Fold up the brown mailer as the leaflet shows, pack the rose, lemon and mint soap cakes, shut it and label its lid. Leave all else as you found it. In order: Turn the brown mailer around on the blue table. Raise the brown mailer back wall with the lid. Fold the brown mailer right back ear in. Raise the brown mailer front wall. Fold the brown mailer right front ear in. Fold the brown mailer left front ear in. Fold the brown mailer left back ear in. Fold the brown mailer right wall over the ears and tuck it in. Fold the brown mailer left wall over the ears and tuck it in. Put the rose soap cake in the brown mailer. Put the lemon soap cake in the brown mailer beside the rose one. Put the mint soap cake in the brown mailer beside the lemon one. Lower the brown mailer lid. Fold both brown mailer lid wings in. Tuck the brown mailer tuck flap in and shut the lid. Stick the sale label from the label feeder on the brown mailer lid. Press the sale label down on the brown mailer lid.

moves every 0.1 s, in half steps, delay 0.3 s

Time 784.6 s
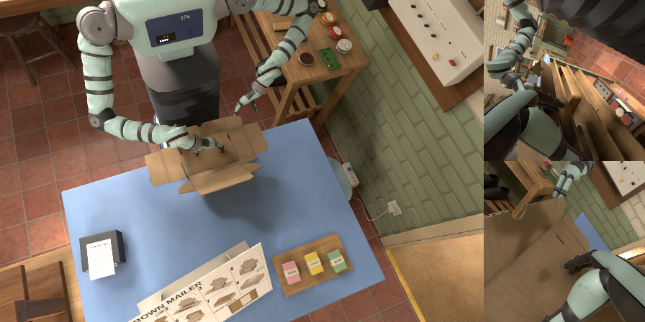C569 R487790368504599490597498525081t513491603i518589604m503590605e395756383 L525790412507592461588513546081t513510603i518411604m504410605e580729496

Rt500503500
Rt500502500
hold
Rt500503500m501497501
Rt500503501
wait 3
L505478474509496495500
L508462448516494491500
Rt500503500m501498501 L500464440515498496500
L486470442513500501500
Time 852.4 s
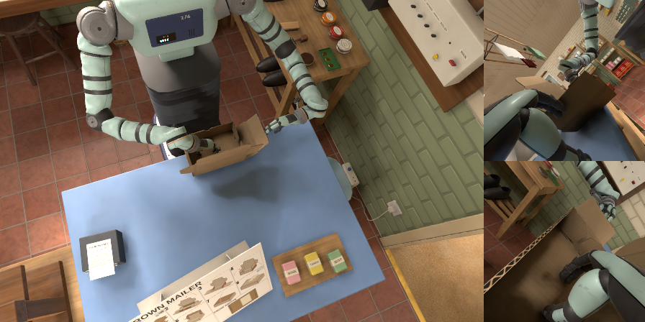C569 R486790367504599490597499525044t513511605i518567605m503568605e393754382 L548778382443577471568564535067t513501604i518421606m504422606e563756466

hold
Lm501500499
Lm500501500
hold
Li500498499
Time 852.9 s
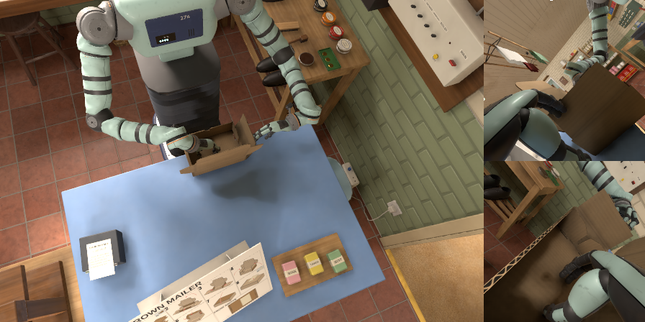C569 R486790367504599490597499525044t513511604i518567606m503568605e393754382 L537771376440574471567567533067t513501604i518422606m503420605e561757463

Ri502504500
L499498498
hold
Ri501504500 L500498500
hold
L498498499
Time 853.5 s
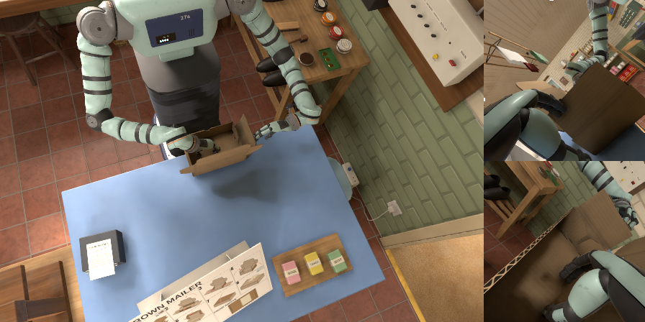C569 R486790367504599490597499525044t513511604i518567605m503568605e393754382 L538771376440574470567567532067t513501604i518421605m503421605e561757463

L470494488500502500500
L435492475500504500500
L426498473499504498500i501498500
L435506477499504498500
L451512483501504496500
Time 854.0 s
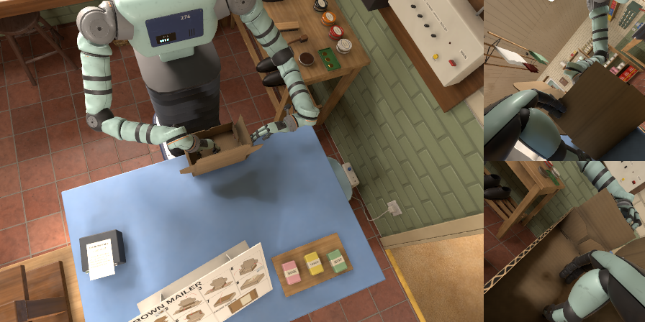C569 R486790367504599490597499525044t512511604i518567605m503568605e393754382 L531770373439574471567567531067t513501604i517421605m503421605e559759460

L467516486504504491500t500498500i500502500m500502500
L471516487508504483500t500494500i500506500m500505500
L474514489511504474500t500493500i499508500m500507500
L481516491505500465500t500489500i500511500m500507500
Ri501504501 L486520494497496461500t500494500i500507500m500506500
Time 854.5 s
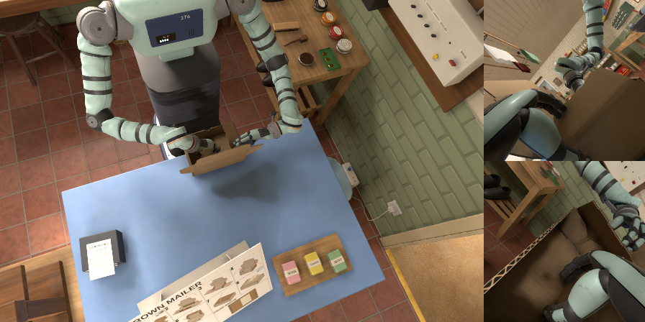C569 R486790367504599490597499526044t513511604i518568605m503568605e393754382 L518774369444579476573561530063t513498604i518423605m503424605e555760455

Rt502502501 L491522498495494460500t500501500i500510500m500510500e499504504
L494522502493494460500i500507500m500512500e498506507
L496522501491494461500t500496500i500502500m500499500e498506509
Rt502502500 L499520502492494463500t500491500i500501500m500497500e498504509
Ri502504500 L502520506492494465500t500490500i500503500m500499500e497506511
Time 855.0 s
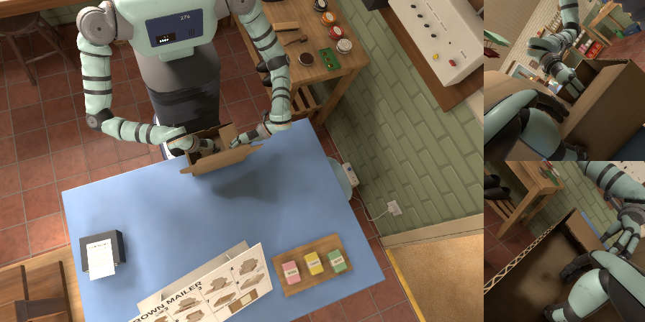C569 R486790367504599490597499526044t512511605i518568606m503568605e393754382 L516781367476594474589532533046t513494604i518435605m503436605e555759454

Rt502501500 L504518505491492467500
L504516505490492474500t501494500i500506500m500503500
L505512505490494480500t501495499i500506499m500504499
L507512504492498488500t500495499m500504500
L507510504492500494500t500495499i500504499m500504500
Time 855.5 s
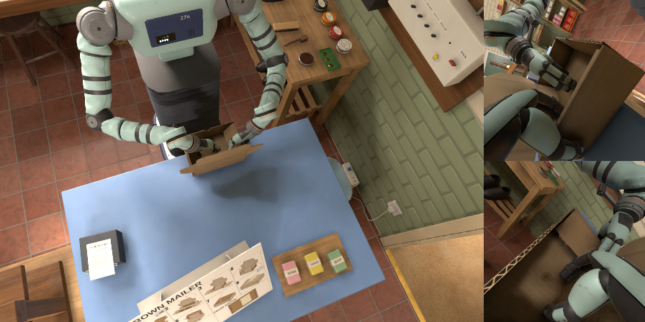C569 R486790367504599490597499525044t513512605i518568605m503568605e393754382 L517786368508593465592506538035t513484605i518438605m503436605e554761458

L505506503i500504500
Rt502500500 L502500501498500499500t500496500i500504500m500502500
Lt500496500i500505500m500502500
Lt500494499i500506499m500503499
Ri501503501 Lt500493499i500508499m500504500
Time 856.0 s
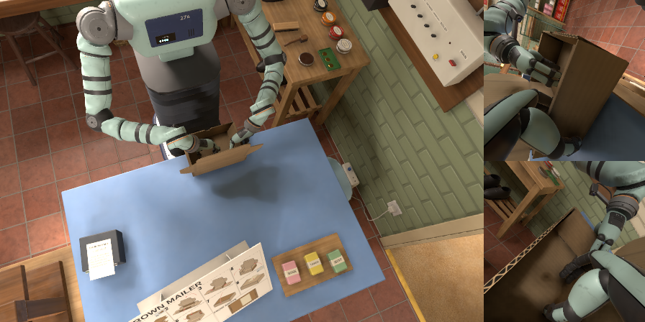C569 R486790367504599490597499525044t513512605i518568605m503568605e393754382 L519788369515590460592502538025t513478604i518442605m503441605e553763461

Lt500492498i499509498m500504499
Lt501490498i499510498m500504499
Lt501489497i499510498m500504499
Lt501487496i500511497m501505499
Ri501503500 L506502500500498500500t501486496i500512497
Rt502500500 L511502503501496502500t501486496
Lt501485495i499513496m500506498
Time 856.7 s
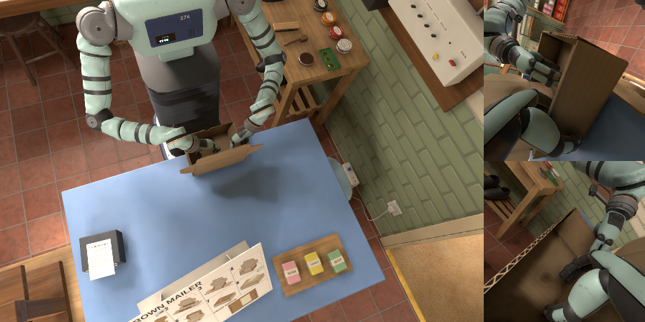C569 R486790367504599490597498526044t513511604i518568606m503568605e393754382 L518788369515590460592502538021t513477604i517443605m503444605e554763461

Li499515495
Ri501502500 Lt502484495m500507497
Rt502498501
Ri501501500 Lt502483494i500517495m500508497
Lt502482493
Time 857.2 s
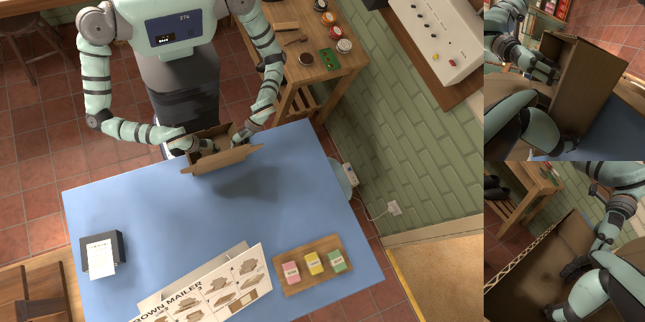C569 R486790367504599490597498526043t513512604i518569605m503568605e393754382 L519788369514591460592503540020t513475604i517443605m504443605e554763462

Rt502497501 Lt502481493i500518494m500509497
hold
Ri501501500 Lt503479492i499520493
hold
Rt502497500i501500500 Lt503478491i498521493m501510497
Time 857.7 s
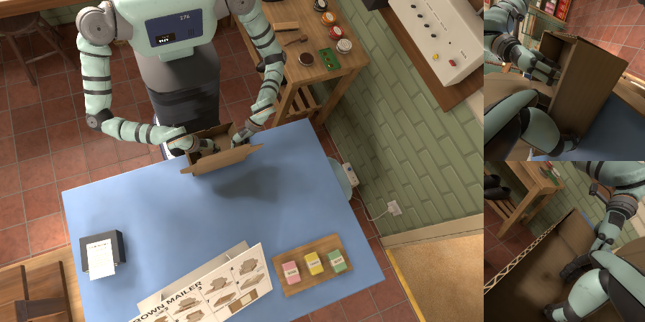C569 R486790367504599490597499526043t513512605i518569605m503568605e393754382 L519788369514591460592503540019t513474603i518443605m503443605e554763461

Lt503477490i498521492
Rt502497500
Lt503475489i500520492m500510497
Lt504475489
Lt504476489i502515494m500507498
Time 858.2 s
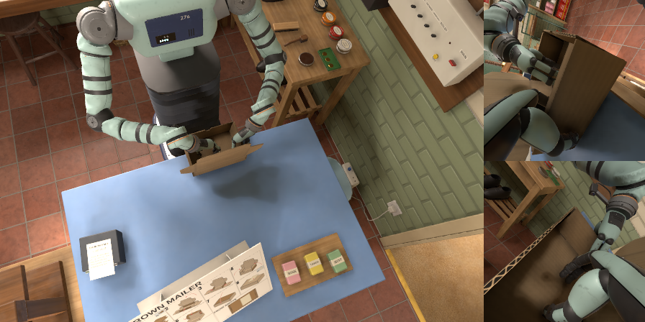C569 R486790367503599490597499526044t513511604i518567605m503568605e393754382 L520788369514591460592503540010t513471602i516449604m504448604e554763462

Ri500502501 Lt504474487i502517493m500508497
L498498499t504473486i499518492m500510496
Lt504471484
Rt503499501 Lt504469483i495518491m501510495
Ri501502501
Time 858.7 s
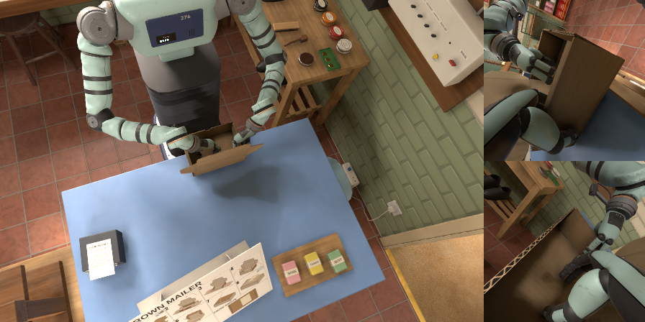C569 R486790367504599490597499526044t512510604i518567605m503568605e393754382 L520788369514591460592503540004t513469603i521454604m503452604e554763462

Lt505468482i497520490m501511495
hold
Rt503499500i501503500
R496516499
hold
Rt503499500i501503500 L498500499495500497500t505472485i498518490m499510494
L498502501481500493500t504477489i499514493m499508496
L497504503470500490500t504480491i498512494m500507496
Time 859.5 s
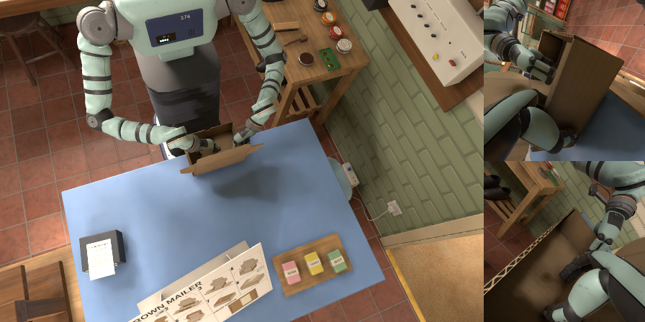C569 R486790367504599490597499526044t512511605i518567605m503568605e393754382 L520788369514591460592503540004t513469603i518454604m505452604e554763462

L497506503466500489500t503483493i497510496m501506497
L497510503465500487500t503484494i497508496m501505497
L499514502467500486500t503485495i499508497e464524548
L499516502474500489500t504486495i499507497
L501518502484500494500t502485495i499507497m500503499
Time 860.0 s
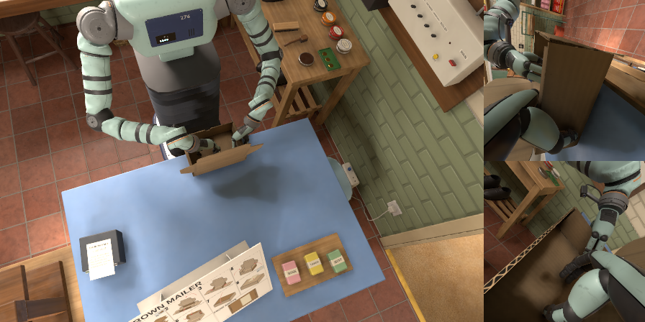C569 R486790367504599490597499526044t513511604i518568605m503568605e393754382 L520788369521578441592505539004t512470603i518454604m504452604e549768472

L502518499491500496500
Lt502485494
Rt504498501 Lt502486495
Ri501501501 L502516499
hold
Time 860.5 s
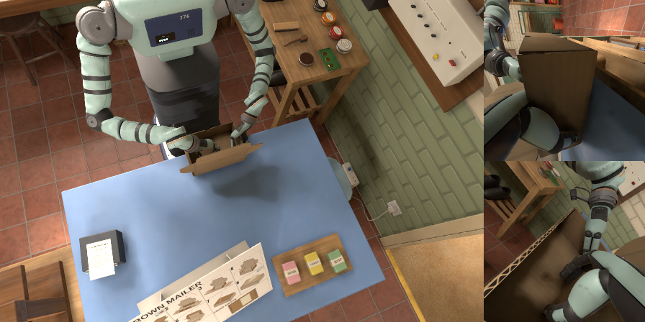C569 R486790367504599490597499526044t512512604i518569605m503568605e393754382 L520788370526570433591504540005t512471604i517454604m504453604e545770476

Lt502489496i500505498m499502499
Rt504498501 Lt502491497i500503499m499501500
Rt504497501 Lt501493498i500502499m499500500
Ri501501500 Lt501494499i500501500
Rt504497500 Lt501495499
Li500501500m501500500
Lt501495499
Rt504497500 Lt501496499
hold
R498502499 L504512499493504498500t502490497i500504498m500501499
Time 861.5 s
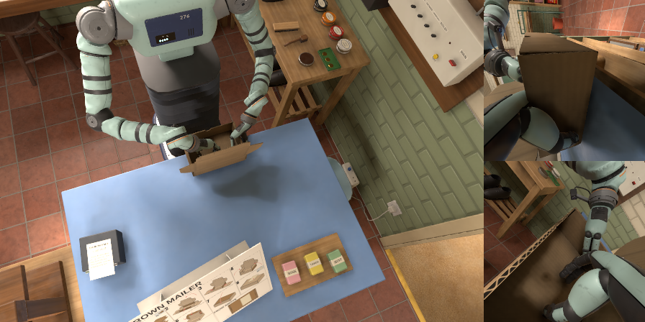C569 R486790367504599490597499526044t512511605i518568605m503568605e393754382 L520788370526570433592504540007t512472604i517453604m504452604e545770476

R498464499 L504504499505502503500t503478491i499511495m500505498
R500422500i501500500 L503494497515500508500t505467482i499519490m500510495
R498402501t498500500i500499500e498460465 L503490497519500509500t506467481i499521489m500511495
R485406498502506499500t497501500i499500500m500501500 L501488496517498510500i499522488m500512494
R454424490503518495500t497501500i499500500 L493490483t506468481
R426444481504528493500t498500500i499501500m500501500 L485494469
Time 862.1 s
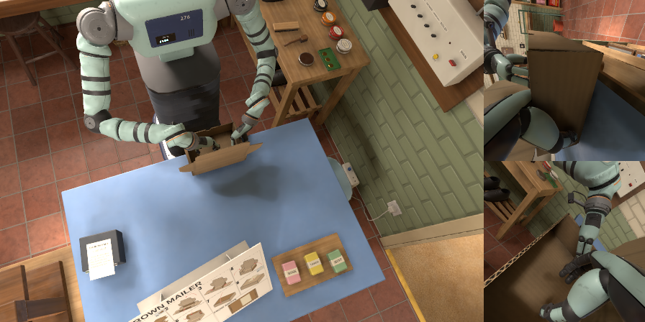C569 R486779366504599490597499526047t516509605i519569606m503568605e392748377 L520788369522578441591504540004t511469603i517454604m504452604e549768471

R412458477506532490500m500501500 L480496458500500500500
R408466474506534490500t500499500i500501500m500502500e411490529 L480496450500498500500
R408468474506536492500t500499500e412488535 L479498441
R410468476506536492500t500498500i500502500m500502500 L478498436500498500500
R412468475506536492500 L477498432500498500500e466490433
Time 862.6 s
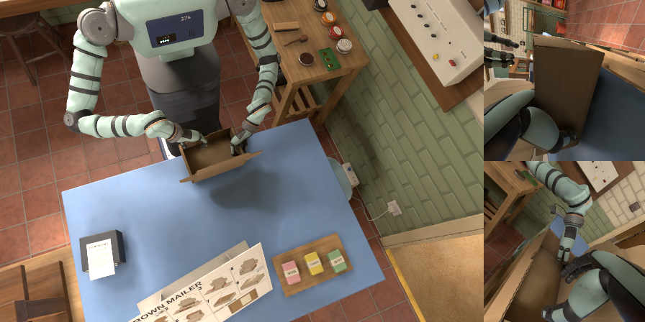C569 R469762362508599492600492504047t513510605i518569606m503569605e373742378 L517787361520582446591505542003t511469603i518454604m502452604e547767460

R410468476504536493500t500498500i500502500m500502500 L474496430
R410466476504536491500 L473496427499496498500
R421470479504532493500e440474546 L473496427
R456484490503518497500 L473496427498498501500e474464430
R489494499 L474496428498498501500e486452429
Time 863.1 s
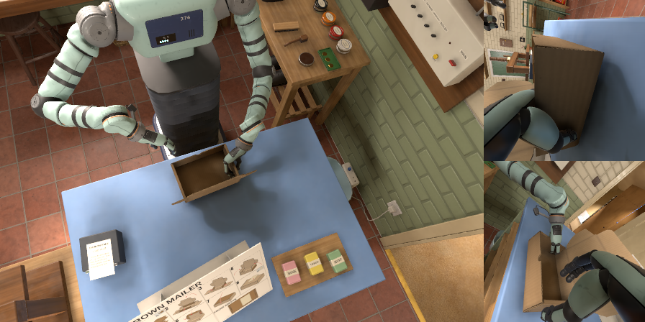C569 R445753354514599493594485469051t513508605i518571606m503572605e349734390 L511787342521582447590505543003t511469603i518454604m502452604e539762441

L479496433e491444430
L482496436498496501500e478446438
L482496443e463452444
L482494451e457456450
L485494461i498523487m503513494
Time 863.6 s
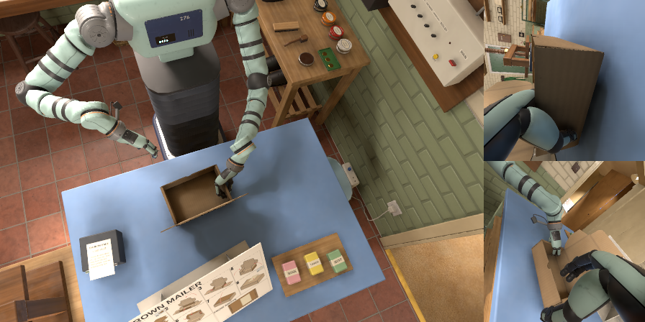C569 R437750352516599493589483458052t513507605i518572606m503572605e345733393 L504787321523582447589505545003t511469603i518454604m501452604e533749422

L490496472498498499500t503478490i499515493m502509496
L496496487490500494500t500495498i500504498m499502499
L498492501487502491500t500501500i501499500m496499500
L502482508495502497500t500501500i502499500m498498500
L501464510509500504500t500499500i501500500m499499500
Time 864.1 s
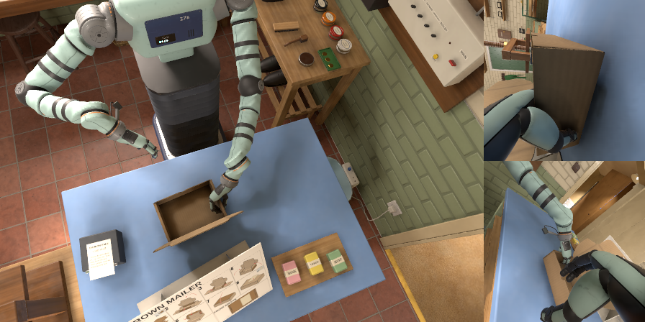C569 R436750352516599493589483458052t513507605i518572606m503572605e345733393 L500787309524581446588505546004t511469603i515454604m504452604e524741413

L494432516521500509500t500500499i501500500
L496412528525496514500t500504500i501496500m500496500
L511422540521482517500t501511500i500487500m500488500e543492506
L529446550515466517500t501507500i500493500m501494500e553512525
L542472559506454515500t501507501i500492501m502492501e547536543
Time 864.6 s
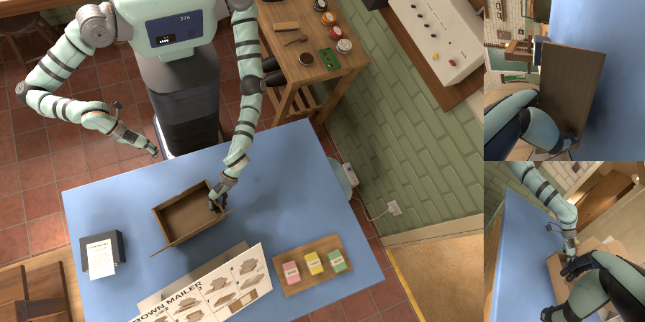C569 R436750352516599493589483458052t513507605i518572606m503572605e345733393 L499777312522584451589503546009t511472603i518451605m501450605e529739413

L550488561500448515500t501503501m502497501e534550555
L552494560497446513500t501507500i500491500m501492500
L552496560497446513500t500502500i500497500m500497500
L552496560497446513500t500507500i500493500m500493500
R501498502 L552496560497444513500t500503500i500497500m500497500
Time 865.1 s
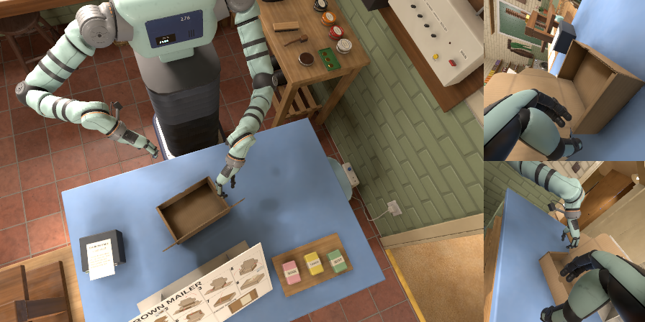C569 R437750352516599493589483458052t513507605i518572606m503572605e345733393 L509767326524591466564511576031t512482604i518439606m503439605e540749425

L554496560497444513500t500508500i500493500m500492500
L554496560499444511500t500503500i500498500m500498500
L554496560499444511500t500507500i500493500m500493500
L554496560497444511500t500503500i500497500m500498500e476528534
L552496560497444511500t500507500i500492500m500493500e492518529
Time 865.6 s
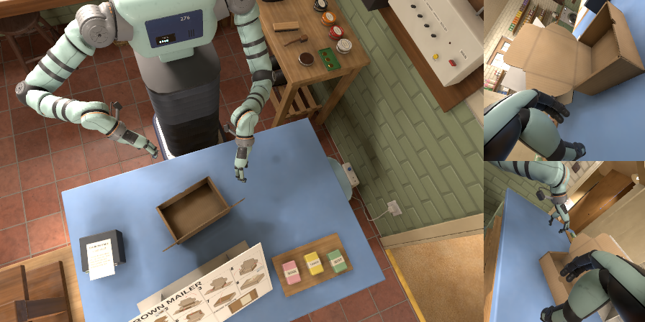C569 R436751352516599493589483458052t513507605i518572606m503572605e345733393 L523766343527594477516519597048t513490604i518431606m503430605e538761438

L554496560499444513500t500503500i500497500m500497500e490516524
L555496561499444513500t500507500i499493500m500493500e491514519
L555496561499444511500t500503500i499497500m500497500e492512517
L554496560499444511500t500508500i500493500m500492500e497506513
L552496560499444513500t500504500i500497500m500496500e497504511
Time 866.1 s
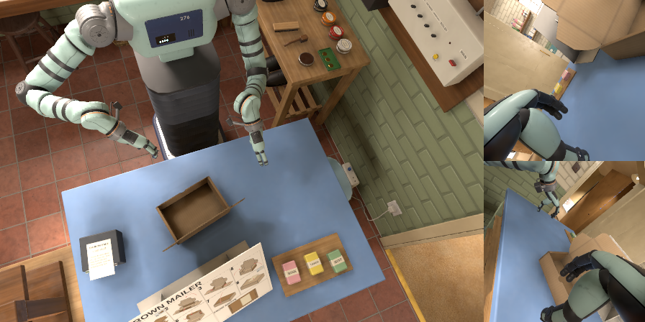C569 R436751352516599493589483458052t513507605i518572606m503572605e345733393 L538766359524596489463520591061t512497604i518423606m503424605e535767447

L554494560499444513500t500508499i500494499m500492500e477510507
L555496561499444511500t500504500m500496500
L555496561499444511500t500508498i500492497m500492498
L554496560499446513500t501502499i500498499m500497499
L555496561499446513500t501506497i500494497m500493497
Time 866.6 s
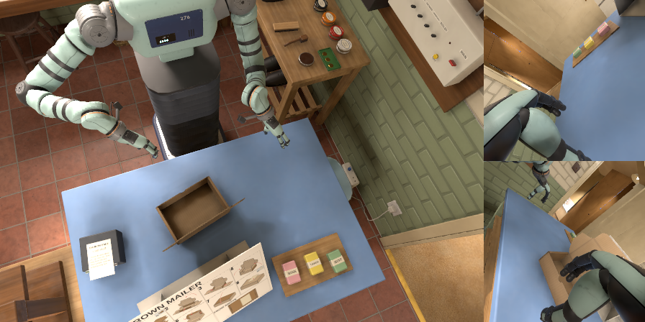C569 R437751352516599493589483458052t513507605i518572606m503572605e345733393 L552765375516599497420514559080t512507604i518414605m503414606e530770450

L555496561499444511500t500503499i500496498m500497499
L553496562499444511500t500508496i500490494m500493496e481492478
L546496553499452511500t500507496i500490494m500494496e499492482
L526498532500472506500e504496491
Le501498498
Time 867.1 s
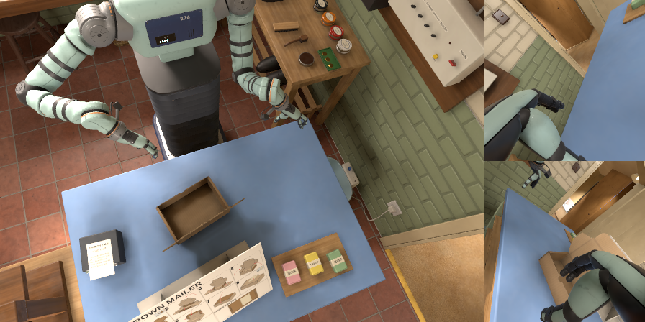C569 R436751352516599493589483458052t513507605i518572606m503572605e346733393 L567764391504600500401504511081t513514602i517410604m503406603e520770445

hold
L501498502
hold
hold
R503498503 L503498503
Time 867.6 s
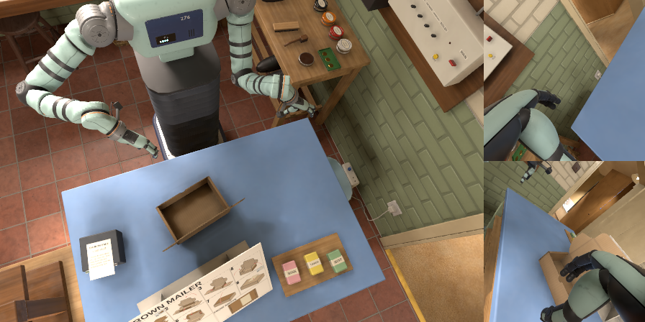C569 R437751352516599493589483458052t513507605i518572606m503572605e346733393 L571764397500600499400500493081t513520598i517401598m503401599e520769444

hold
hold
hold
B500501497
B499504491
R503496503 B498507483
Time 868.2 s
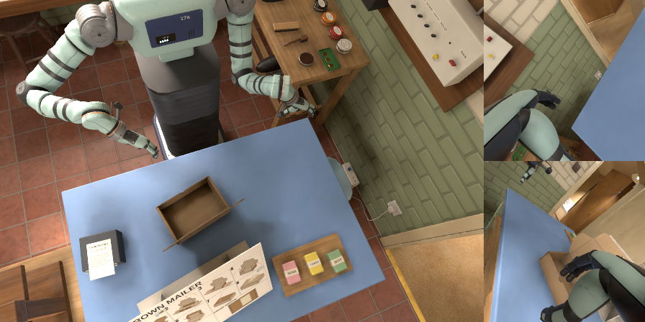C569 R437751352516599493589483458052t513507605i518572606m503572605e346733393 L572764397500600500400500493081t513520598i517401598m503401599e520769444

B498510474
B498513466
B497515458
L502498501 B497518451
B496521445
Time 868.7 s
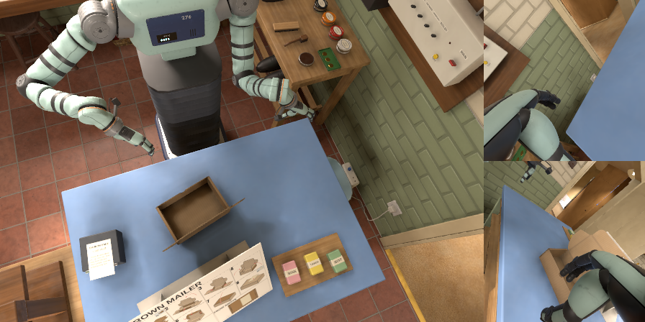C569 R432751356515599492586483451052t513507605i518572606m503572605e344733404 L569764390500600500400500501081t513520598i517401598m503401599e522769441

B496523439
R503496503 B496525433
B496527428
B495528426
B495529423
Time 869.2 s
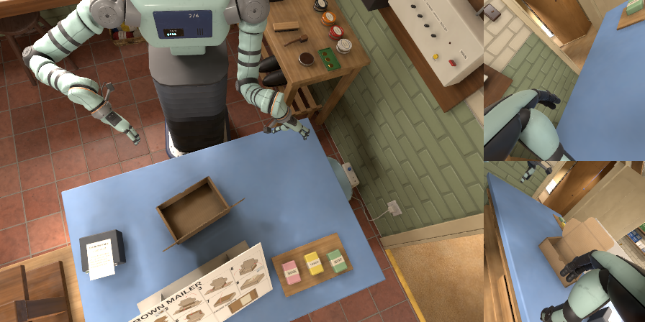C569 R418751369513599489573483434052t513507605i518572606m503572605e344733435 L560764372500600500403500523081t513520598i517401598m503401599e526769431

B495530421
B495530420
B496530419
B496530420
B495529422
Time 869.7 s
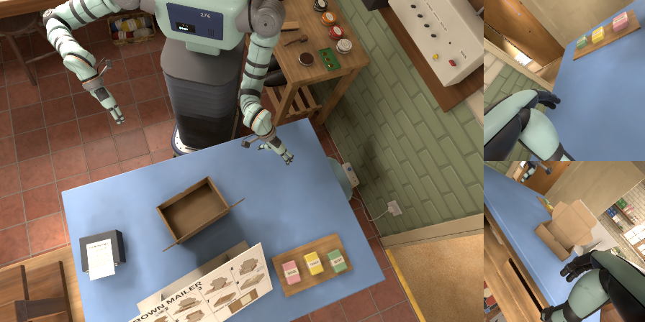C569 R406751390509598485550483415052t513507605i518572606m503572605e354733475 L543764351500600500414500551081t513520598i517401598m503401599e527769418

B495528425
B496527428
B496526432
B496523438
B496521443
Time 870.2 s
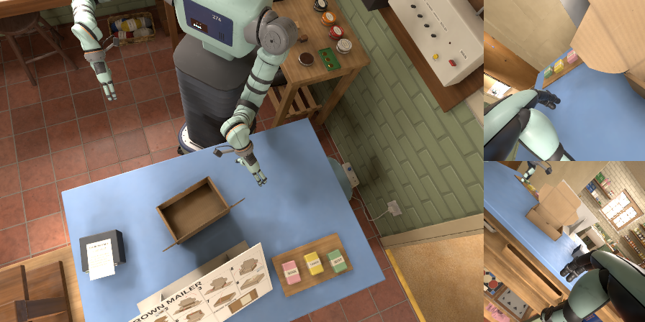C569 R400751413504599483523483404052t513507605i518572606m503572605e376733510 L519764336500600500433500574081t513520598i517401598m503401599e524769405

B497519449
B497517456
B497514464
B498510472
B499507480
